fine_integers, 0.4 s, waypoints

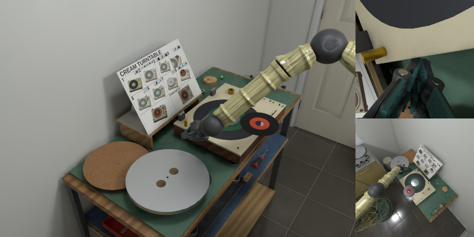R 1010 -27 94, 65 -29 -71, -45 61 -65, 3. Base. Camera 415 934 1042, 45 -66 -60, -83 -55 -1
100997,-2740,9447,-9396,23128,-7414,317,0,0,0

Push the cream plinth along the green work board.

100764,-4753,9111,-9238,23303,-7719,556,-10,0,-18
